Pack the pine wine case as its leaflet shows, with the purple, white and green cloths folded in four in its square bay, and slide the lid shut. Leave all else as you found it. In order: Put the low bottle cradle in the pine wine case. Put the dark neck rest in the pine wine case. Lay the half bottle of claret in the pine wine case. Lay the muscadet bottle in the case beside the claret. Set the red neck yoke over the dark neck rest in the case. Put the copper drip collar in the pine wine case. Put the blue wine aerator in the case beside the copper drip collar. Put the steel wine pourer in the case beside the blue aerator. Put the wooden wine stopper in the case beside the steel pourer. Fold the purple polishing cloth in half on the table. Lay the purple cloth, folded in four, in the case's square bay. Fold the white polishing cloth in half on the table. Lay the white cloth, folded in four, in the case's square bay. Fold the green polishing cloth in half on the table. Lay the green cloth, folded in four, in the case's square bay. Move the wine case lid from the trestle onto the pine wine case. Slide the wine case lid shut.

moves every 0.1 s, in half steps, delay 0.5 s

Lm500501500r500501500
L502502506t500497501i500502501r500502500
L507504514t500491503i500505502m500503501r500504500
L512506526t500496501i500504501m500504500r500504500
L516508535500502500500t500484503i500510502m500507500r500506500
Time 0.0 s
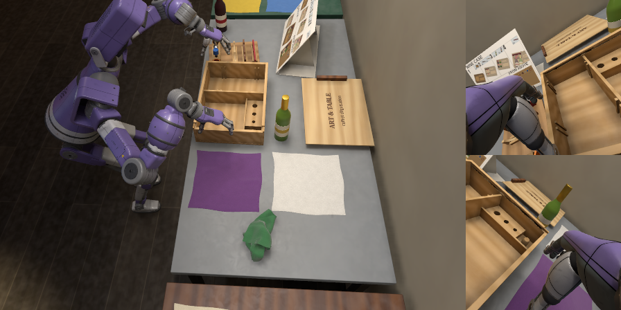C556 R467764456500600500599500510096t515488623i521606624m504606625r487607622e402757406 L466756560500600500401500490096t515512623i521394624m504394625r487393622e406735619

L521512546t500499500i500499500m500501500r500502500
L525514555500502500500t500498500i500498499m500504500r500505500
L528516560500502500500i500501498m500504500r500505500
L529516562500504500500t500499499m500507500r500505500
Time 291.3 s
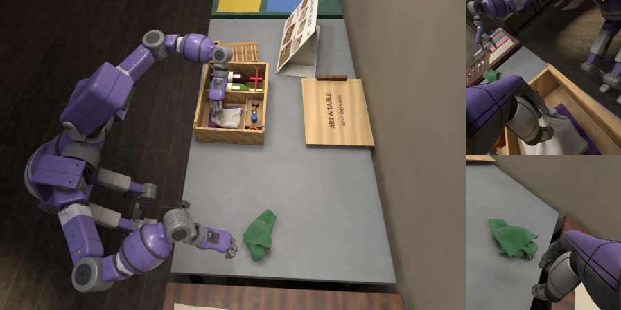C556 R475768340500600500600500491030t515524624i521569625m504569625r488570622e386748315 L466778501500600500523500597021t515469624i521435625m504433625r487435621e405731543

L500526500500500500500t500497499i500503499r500505500
L500520500t501490497i500506498m500504498
L500518500t500502501i500499501m500501500r500499500
L500518500i500497501m500499500r500499500
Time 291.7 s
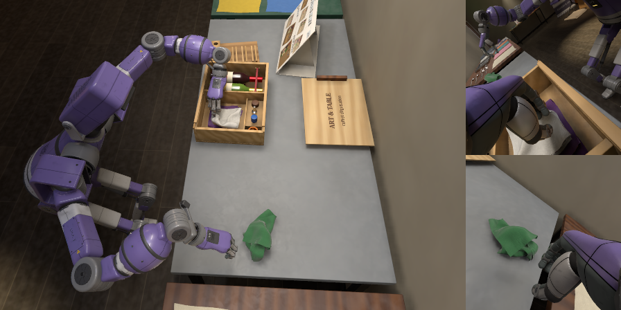C556 R475769340500600500600500491030t515524624i521569625m504569625r488570622e386748315 L464786504498600493524507597018t515468623i521437625m504434625r487436621e404734545

L500514500t500502501i500499501m500500501r500502500
L500510500t501493498i500504499m500503500r500505500
L500506500t500495499i500503500m500503500
Lt500498500i500501500
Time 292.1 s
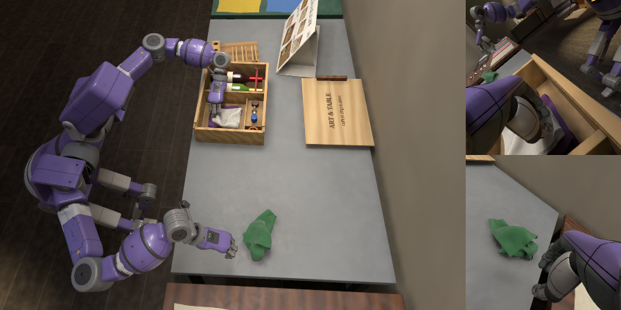C556 R475768340500600500600500491030t515524624i521569625m504569625r488570622e386748315 L464791504498600493524507597007t516462622i521441624m504438624r487440621e404736545

Lt500502501r500502500
hold
hold
L499502498t500503500i500498500m500499500r500498500
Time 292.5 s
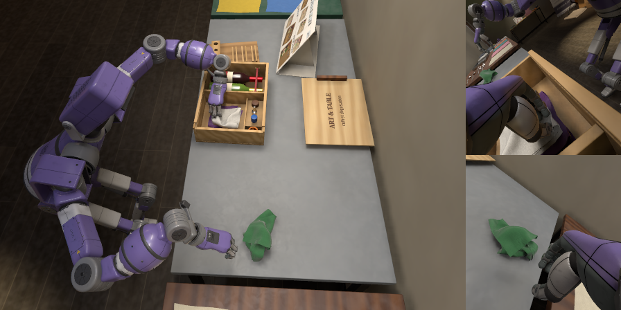C556 R475768340500600500600500491030t515524624i521569625m504569625r488570622e386748315 L464793504499600493524507597007t516462623i521441625m504439625r487442621e404737545

L499502496t499505501i500497501m500498501r500495500
L498500494t499512501i500490501m500492501r501489500
L497500492t500507501i500495501m500497500r500493500
L498500494t500512501i500490500m500493500r500491500
L500502493t500507501i500496500m500499500r500498500
L500502493t500512500i500491500m500493500r500493500
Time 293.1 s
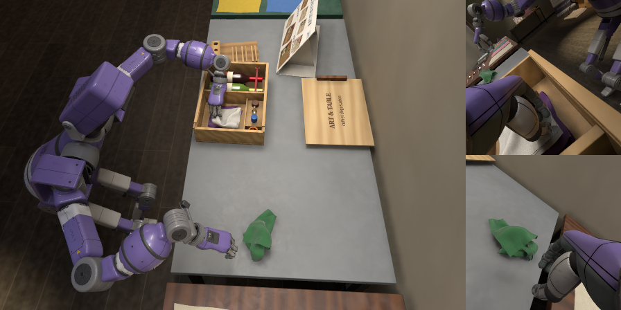C556 R475768340500600500600500491030t515524624i521569625m504569625r488570622e386748315 L464793504498600493524507597010t515464623i521440625m504439625r487442621e404737545

L498500494t500508500i500495500m500498500r500498500
L498500494t500513500i500490500m500493500r500493500
L498502494t501509500i500493500r500497500
L498502494t501513500i500488500m500489500r500492500
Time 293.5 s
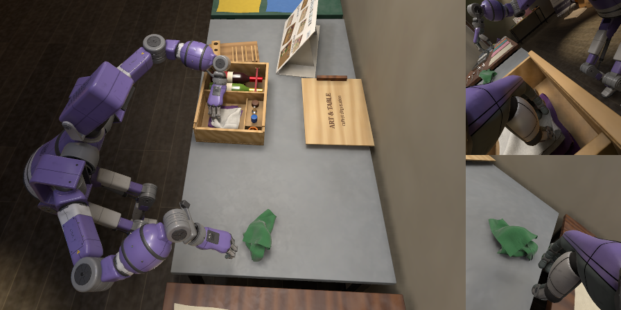C556 R475768340500600500600500491030t515524624i521569625m504569625r488570622e386748315 L463793502499600493524507597027t515474624i521431625m504432625r487432621e404737545

L498500494t501509500i500495500m500494500r500496500
L498500494t501513499i500494500m500492500r500492500
L498502494t501513499i500494500m500492500r500493500
Lm500492500
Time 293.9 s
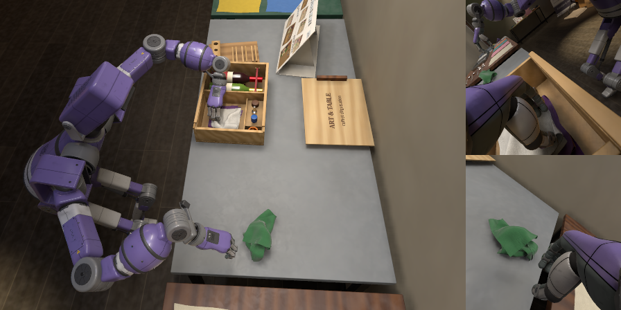C556 R475768340500600500600500491030t515524624i521569625m504569625r488570622e386748315 L463793501499600494524507597045t515484624i521422625m504426625r487426622e404737545

Li500496500m500493500
Lt500496501i500504500m500502500r500503500
Lt500484501i500510500m500507500r500506500
L500500500t501475499i500514499m500510499
